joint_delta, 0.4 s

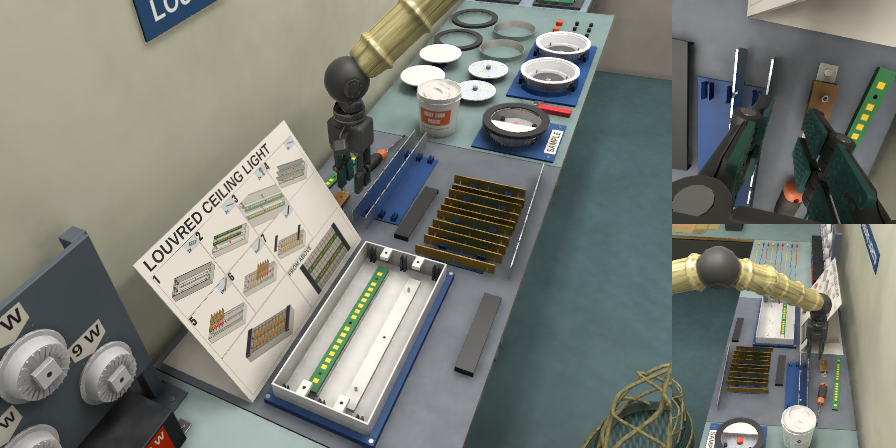R joints 116 21 35 82 -52 -54 -40, 866 -165 87, 0 1 -100, 97 -23 0, 30. Torso joints 606. Camera 515 742 812, 31 -69 -66, -94 -34 -8

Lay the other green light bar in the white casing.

R452501509362529448410505
